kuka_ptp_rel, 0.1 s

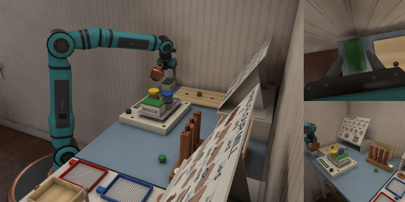R joints -31 2 100 15 63 134, 613 395 91, 11 33 -94, 95 -31 0, 67. Base. Camera 674 -1053 616, -10 89 -44, 99 11 -2

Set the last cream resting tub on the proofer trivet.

PTP_REL {A1 0.01, A2 0.10, A3 0.68, A4 0.12, A5 -0.75, A6 -0.25}
